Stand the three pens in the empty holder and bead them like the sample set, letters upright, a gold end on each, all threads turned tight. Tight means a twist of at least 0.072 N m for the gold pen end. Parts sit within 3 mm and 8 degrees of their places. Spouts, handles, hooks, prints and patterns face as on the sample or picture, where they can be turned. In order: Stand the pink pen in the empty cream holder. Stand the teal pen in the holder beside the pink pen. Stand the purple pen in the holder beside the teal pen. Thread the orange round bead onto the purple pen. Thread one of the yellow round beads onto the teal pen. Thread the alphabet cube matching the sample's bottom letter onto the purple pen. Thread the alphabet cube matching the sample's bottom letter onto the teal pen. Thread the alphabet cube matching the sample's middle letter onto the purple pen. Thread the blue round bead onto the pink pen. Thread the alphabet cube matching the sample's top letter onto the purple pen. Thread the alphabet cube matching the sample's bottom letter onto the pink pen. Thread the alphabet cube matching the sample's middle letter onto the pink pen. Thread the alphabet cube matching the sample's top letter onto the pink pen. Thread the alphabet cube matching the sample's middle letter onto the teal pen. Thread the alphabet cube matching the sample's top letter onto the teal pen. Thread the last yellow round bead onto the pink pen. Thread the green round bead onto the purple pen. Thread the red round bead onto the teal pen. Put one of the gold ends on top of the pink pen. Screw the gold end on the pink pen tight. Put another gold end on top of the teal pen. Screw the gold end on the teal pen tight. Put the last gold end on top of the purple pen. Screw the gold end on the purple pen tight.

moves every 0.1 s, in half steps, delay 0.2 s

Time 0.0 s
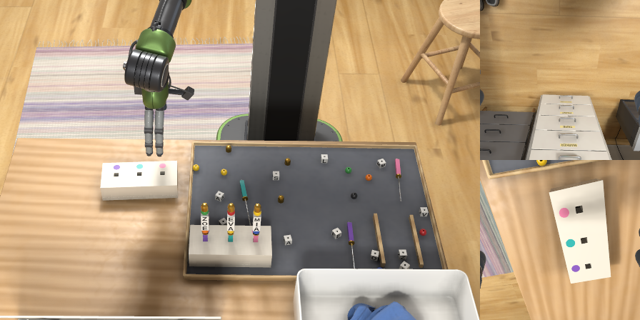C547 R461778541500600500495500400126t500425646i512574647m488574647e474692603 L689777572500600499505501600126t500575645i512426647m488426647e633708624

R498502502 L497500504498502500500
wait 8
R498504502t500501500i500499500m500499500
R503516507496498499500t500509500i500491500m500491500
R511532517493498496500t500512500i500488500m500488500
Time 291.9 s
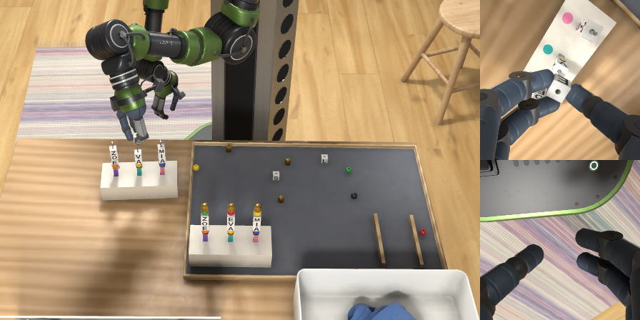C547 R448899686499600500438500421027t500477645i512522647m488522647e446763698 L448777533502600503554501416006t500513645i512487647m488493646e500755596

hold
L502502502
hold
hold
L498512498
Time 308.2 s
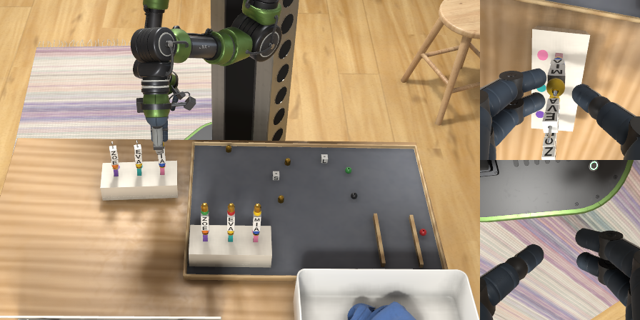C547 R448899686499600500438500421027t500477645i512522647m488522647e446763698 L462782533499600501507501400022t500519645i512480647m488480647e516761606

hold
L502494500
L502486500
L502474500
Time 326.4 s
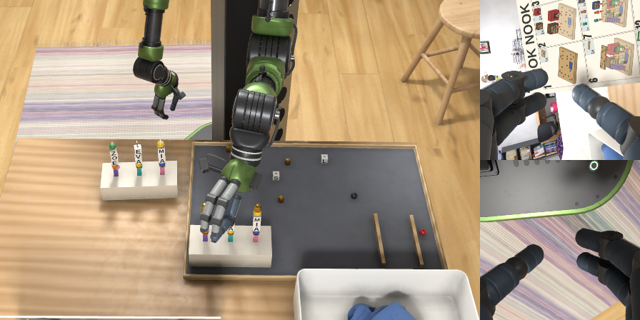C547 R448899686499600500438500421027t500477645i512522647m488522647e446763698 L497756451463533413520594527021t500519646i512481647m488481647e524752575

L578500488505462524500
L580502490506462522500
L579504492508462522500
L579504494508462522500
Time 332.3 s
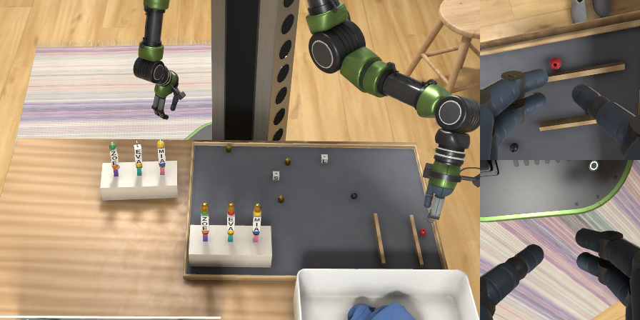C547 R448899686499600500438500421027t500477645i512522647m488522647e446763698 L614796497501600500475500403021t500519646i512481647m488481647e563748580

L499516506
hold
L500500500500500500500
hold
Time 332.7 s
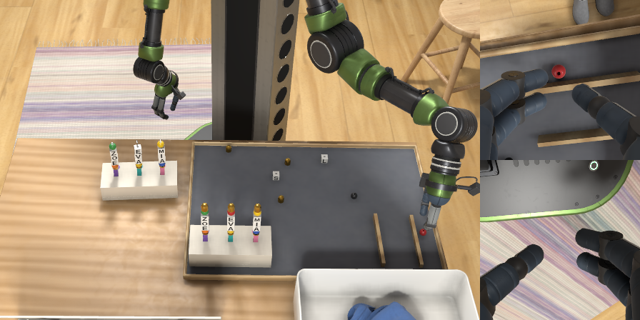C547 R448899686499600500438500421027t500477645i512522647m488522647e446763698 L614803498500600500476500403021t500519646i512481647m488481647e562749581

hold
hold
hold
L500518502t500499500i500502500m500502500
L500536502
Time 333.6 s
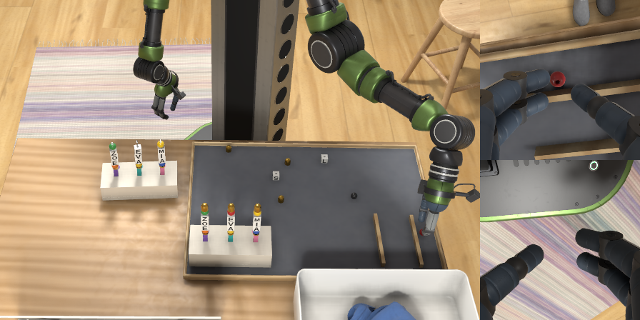C547 R448899686499600500438500421027t500477645i512522647m488522647e446763698 L614809498500600500476500403018t500518646i512483647m488483647e562748581

L500518502
L499508504500500500500
hold
Lt500495500i500505500m500505500
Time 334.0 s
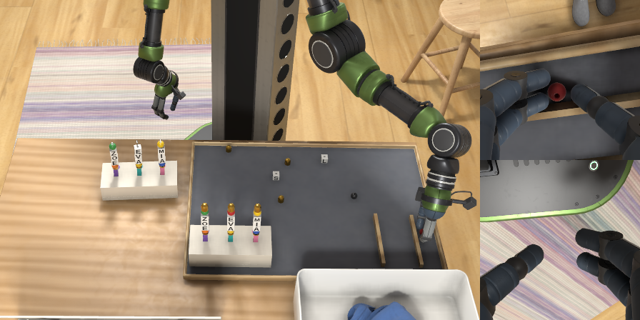C547 R448899686499600500438500421027t500477645i512522647m488522647e446763698 L614814498500600500475500403018t500518646i512483647m488483647e563748581

Lt500494500m500506500
Li500506500
Lt500494500i500506500m500506500
Lt500497500i500506500m500503500
Lt500500499i500506499m500501499
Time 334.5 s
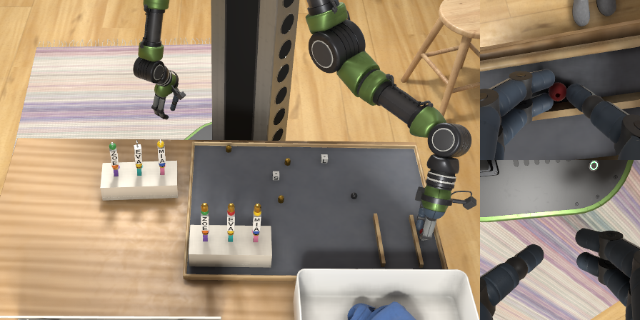C547 R448899686499600500438500421027t500477645i512522647m488522647e446763698 L614814498500600500476500403009t500514646i512488647m488488647e563748581

Lt500497499i500502499m500503499
L500502500t500493497i500503498m500506498
Lt500491497
Lt500492497i500504498m500506498
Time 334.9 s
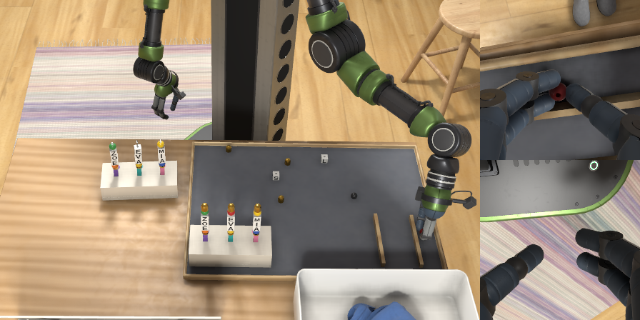C547 R448899686499600500438500421027t500477645i512522647m488522647e446763698 L614814498500600500476500403006t500513646i512492647m488489647e563748581

hold
Lt500494498
hold
hold
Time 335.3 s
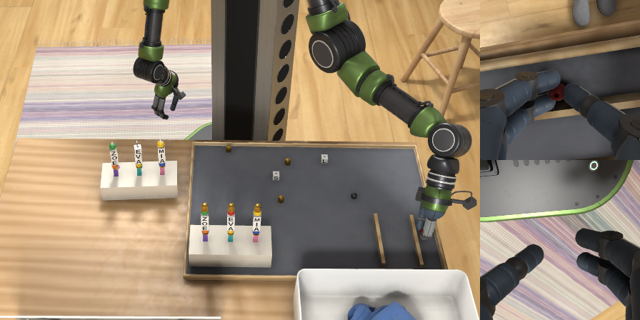C547 R448899686499600500438500421027t500477645i512522647m488522647e446763698 L614814498500600500475500403004t500511645i512491646m488489647e563748580

L500488502
L493474503
L465468503500504500500
L432474504500506500500
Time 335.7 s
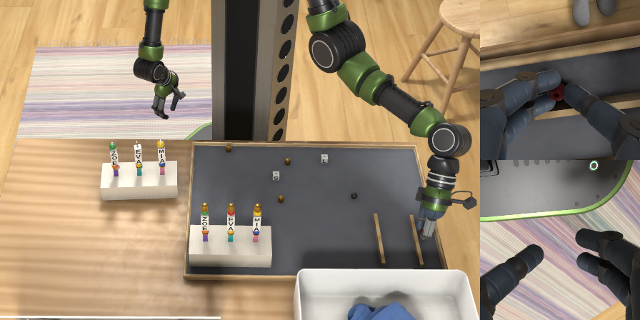C547 R448899686499600500438500421027t500477645i512522647m488522647e446763698 L614814498500600500475500403004t500511646i512492646m488489647e563748581

L403484504502510498500
L387494505502512498500
L381500504502512500500
L380502506502512500500
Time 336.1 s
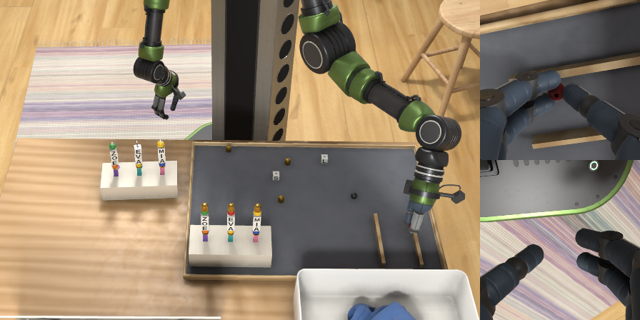C547 R448899686499600500438500421027t500477645i512522647m488522647e446763698 L604809499501600500472500404003t500511646i512492646m488489647e556752584

L380500506502512500500
L380500506502512500500
L385500504502510500500
L395502505502510500500m500507497
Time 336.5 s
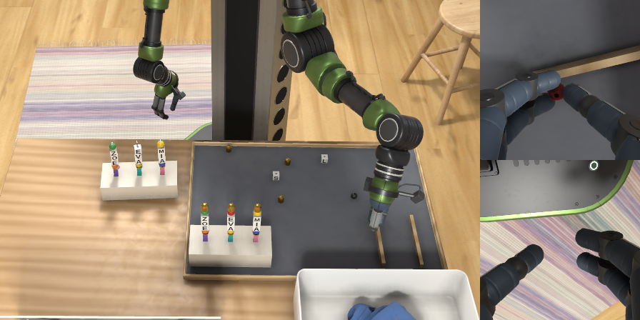C547 R448899686499600500438500421027t500477645i512522647m488522647e446763698 L583809500501600502465502406003t500511646i512492646m488489647e546757590

L417502505502508500500
L442502504
L469500502
L487500501500502502500
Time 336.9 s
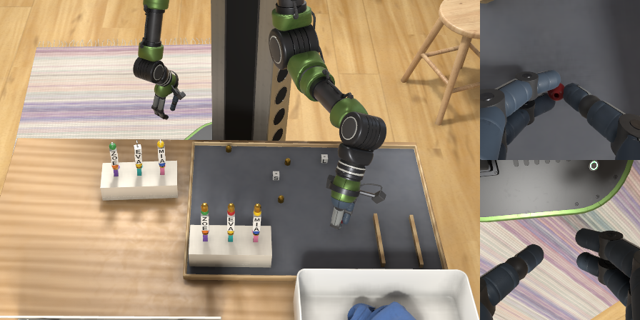C547 R448899686499600500438500421027t500477645i512522647m488522647e446763698 L563809500502600503459503409003t500511646i512492646m488489647e539760595

hold
hold
hold
hold
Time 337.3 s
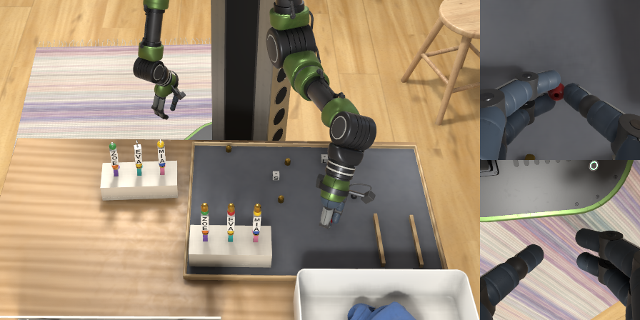C547 R448899686499600500438500421027t500477645i512522647m488522647e446763698 L559809501501600503458503409003t500511646i512492646m488489647e538760596

L500502502
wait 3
R500500500e503496507 L500498502
R500492500e503486507 L500488502e500486500
R500476502e503472507 L500474502e500472500
R500462502e504458511 L502458502e500458500
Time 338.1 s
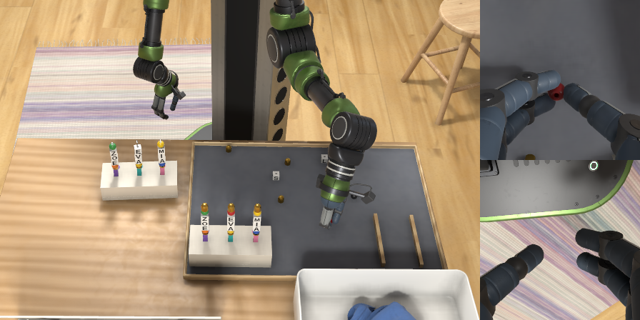C547 R448899686499600500438500421027t500477645i512522647m488522647e446762698 L559808501501600503458503409003t500511646i512492646m488489647e538760596

R500448502e507448524 L502446502e500452498
R502444502e508446528 L500440502e500450498
R502448502e506448522 L500444502e500450498
R500452500e504450511 L500448502e500450500
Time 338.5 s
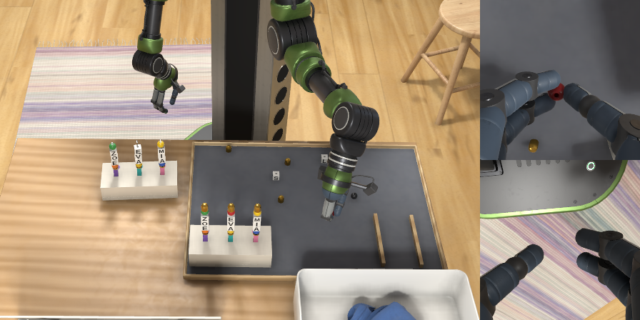C547 R448890686499600500438500421027t500477645i512522647m488522647e447756699 L559800501501600503458503409003t500511646i512492646m488489647e538753596

R500456502e501450504 L500452502e500450500
R500454502e502448509 L500450502e500450500
R500454500e503450507 L500452502e500450500
R500454500e502450509 L500452502e500450500
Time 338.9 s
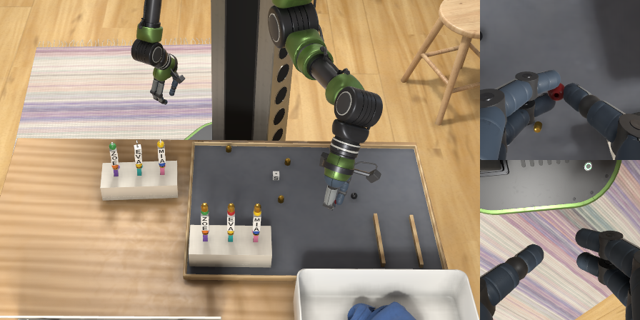C547 R448881686499600500438500421027t500477645i512522647m488522647e447747701 L559791501501600503458503409003t500511646i512492646m488489647e538744596

R500456502e503450507 L500454502e500450500
R500456502e501450504 L500454502e500450500
R500458502e500450500 L500454502e500450500
R500464500e497452487 L500460502e500450500
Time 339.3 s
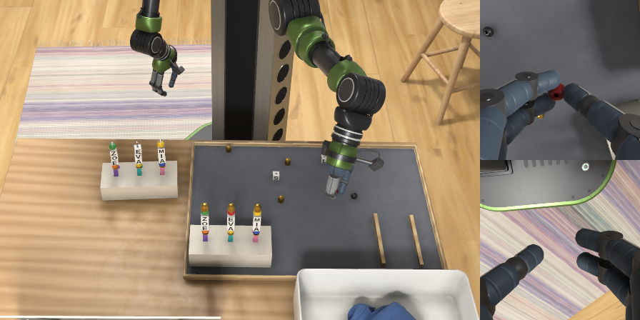C547 R448872686499600500438500421027t500477645i512522647m488522647e447738701 L559782500501600503458503409003t500511646i512492646m488489647e538735596

R500476500e495462483 L500474502e500460500
hold
R500500502
Li500503499m500507497
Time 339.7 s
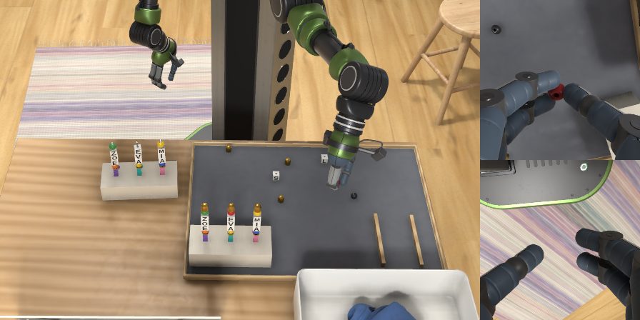C547 R448865686499600500438500421027t500477645i512522647m488522647e446729699 L559775500501600503458503409003t500511646i512492646m488489647e538727596

hold
hold
B499497500
B496488500
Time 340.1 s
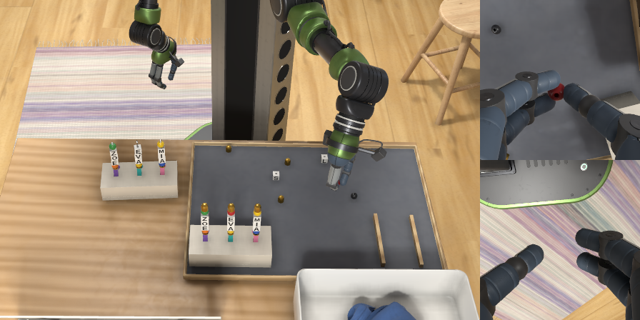C547 R448865686499600500438500421027t500477645i512522647m488522647e446729698 L559775500501600503458503409003t500511646i512492646m488489647e538726596

L499498504 B491474500
R497506505 B487460500
B484451500
B483448500
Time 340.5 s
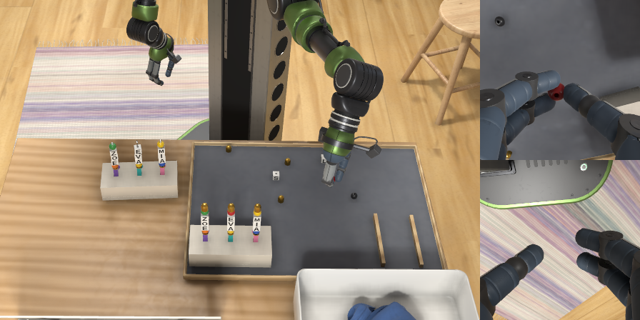C547 R445865691499600501438500421027t500477645i512522647m488522647e443729703 L556776506501600504458504409003t500511646i512492646m488489647e534726601

B483450500
B486458501
B490471501
B496486500
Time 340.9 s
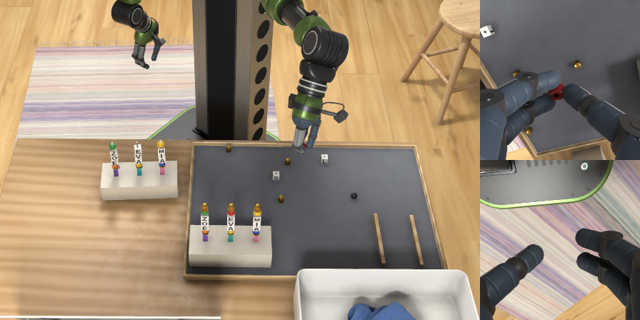C547 R431866713500600500438500421027t500477645i512522647m488522647e431729722 L541774528501600502458503409003t500511646i512492646m488489647e522726620

hold
hold
hold
hold
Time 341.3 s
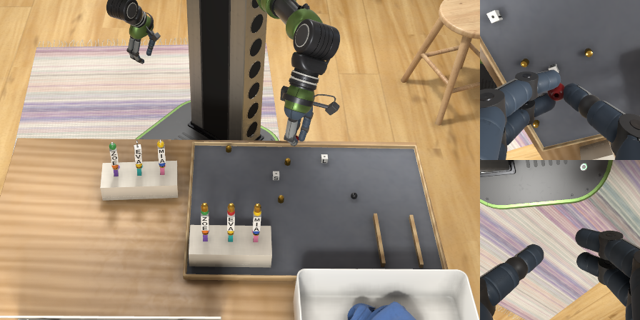C547 R428865717499600500438500421027t500477645i512522647m488522647e425729729 L539775532501600503458503409003t500511646i512492646m488489647e517726627

hold
L481494510498502500500 B500500500
L464498505500504500500
L438500501500506500500
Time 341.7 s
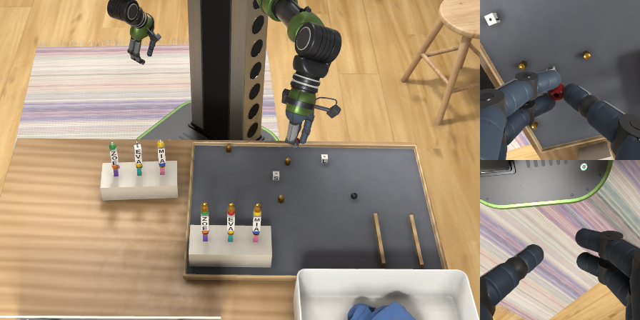C547 R428865716499600500438500421027t500477645i512522647m488522647e426729728 L539775531501600503458503409003t500511646i512492646m488489647e517726627

L414500500500510500500
L395498505498512502500
L382496508498514502500
L378496509498514502500
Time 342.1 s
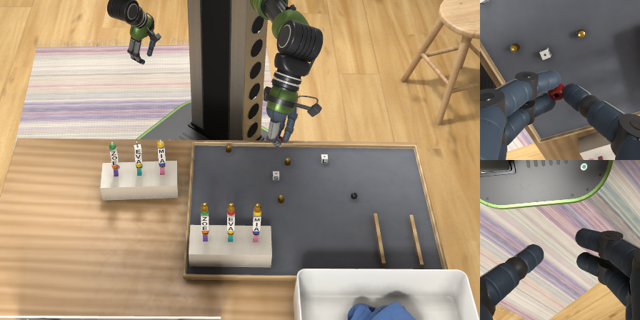C547 R428865716499600500438500421027t500477645i512522647m488522647e426729728 L527775532501600503453503412003t500511646i512492646m488489647e515727629

L378494507498514502500
L378496507500512502500
L378496505500512502500
L378498505500514502500
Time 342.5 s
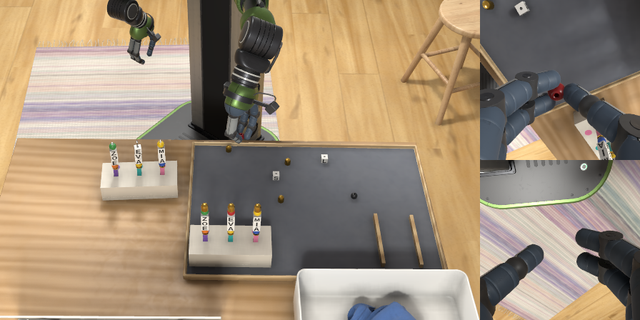C547 R428865716499600500438500421027t500477645i512522647m488522647e426729728 L505774533501600501446502416003t500511646i512492646m488489647e511728632

L380496506498514502500
L380496508498514502500
L378496507498514502500
L378496509500514502500
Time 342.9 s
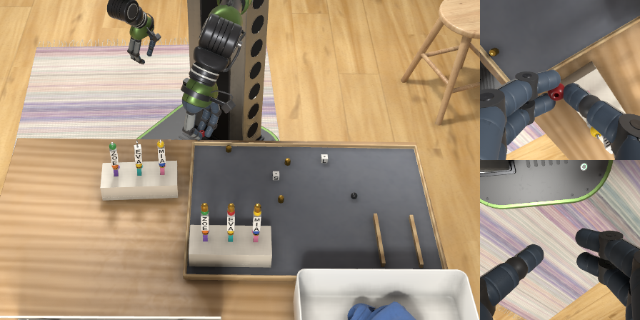C547 R428865716499600500438500421027t500477645i512522647m488522647e426729728 L483773534501600501439501421003t500511646i512492646m488489647e507727632

L380496508500514502500
L384496506498512502500
L394498507498512502500
L415498505500510502500
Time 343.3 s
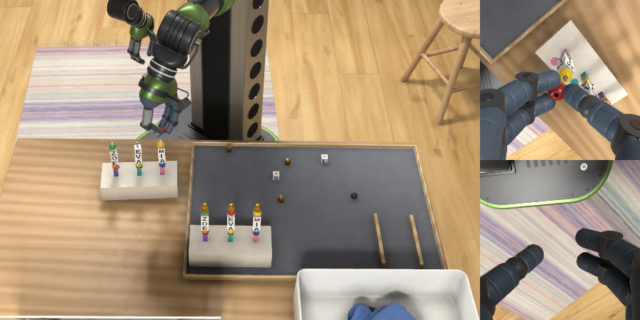C547 R428865716499600500438500421027t500477645i512522647m488522647e426729728 L461772535501600500432501426003t500511646i512492646m488489647e502727629

L442498504
L469498502500504502500
hold
hold
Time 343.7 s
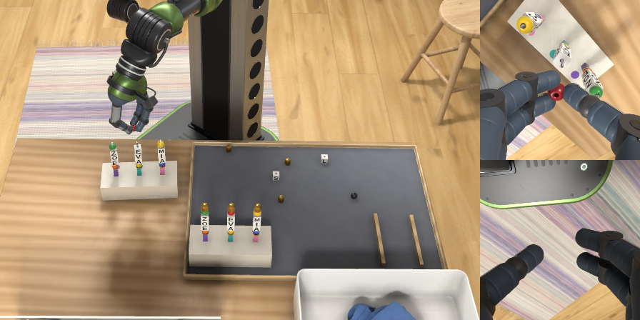C547 R428865716499600500438500421027t500477645i512522647m488522647e426729728 L446772536500600500429500430003t500511646i512492646m488489647e497725626

hold
L502502502
hold
hold
L502502502
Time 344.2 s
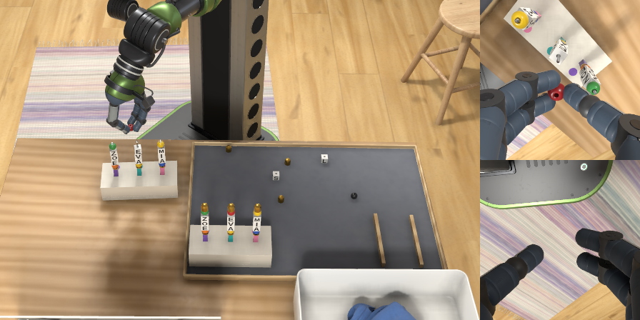C547 R428865716499600500438500421027t500477645i512522647m488522647e426729728 L445772536500600500428500431003t500511646i512492646m488489647e497725625

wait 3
L504502501
L507504497
L507508495
L508508493500500498500
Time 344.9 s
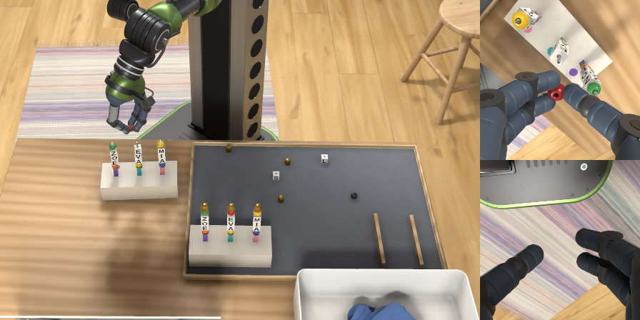C547 R428865716499600500438500421027t500477645i512522647m488522647e426729728 L446772536500600500428500431003t500511646i512492646m488489647e497725625

L509508494
L509508494
L509508494
L507508495
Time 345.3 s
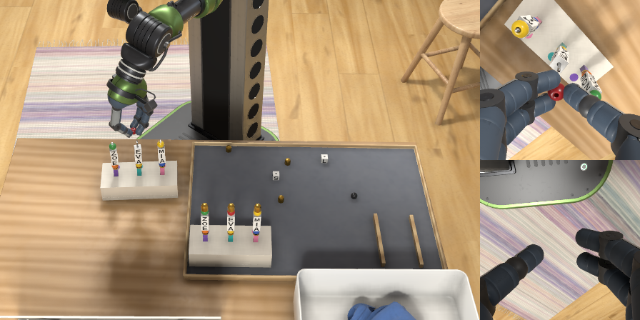C547 R428865716499600500438500421027t500477645i512522647m488522647e426729728 L447773535501600500428501431003t500511646i512492646m488489647e497725625

L507508495
L507510495502500500500
L507510495
L504510499
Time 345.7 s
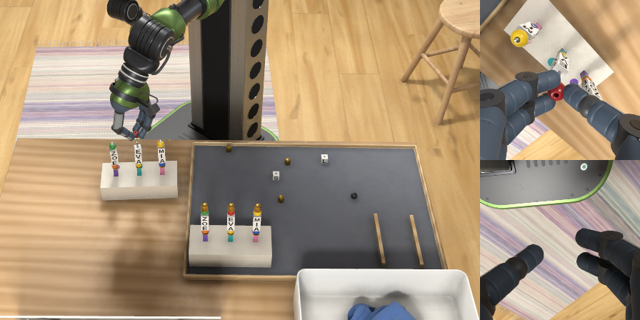C547 R428865716499600500438500421027t500477645i512522647m488522647e426729728 L448775533501600500428501431003t500511646i512492646m488489647e497725624

L502510500
L502510502
L502510502
L502510502
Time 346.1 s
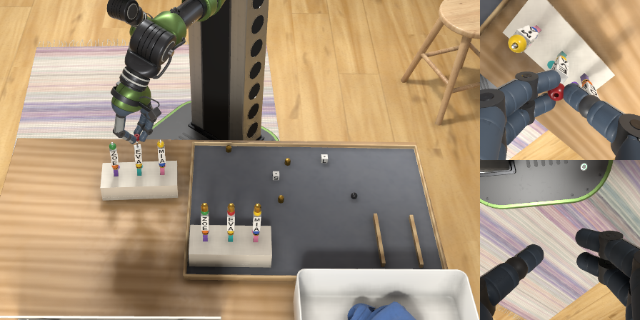C547 R428865716499600500438500421027t500477645i512522647m488522647e426729728 L449776533501600501428501431003t500511646i512492646m488489647e497724623

L502510502
hold
hold
Li500502500m500508497
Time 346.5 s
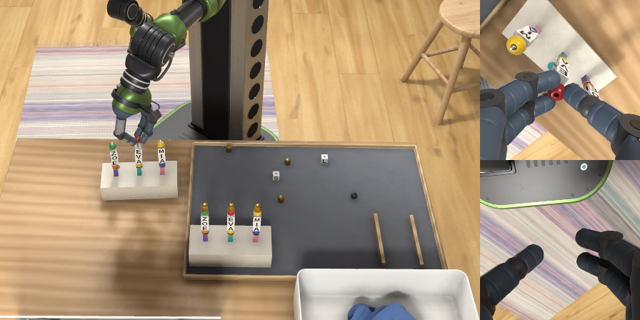C547 R428865716499600500438500421027t500477645i512522647m488522647e426729728 L449778533501600501428501431003t500511646i512492646m488489647e497724623

hold
hold
hold
hold
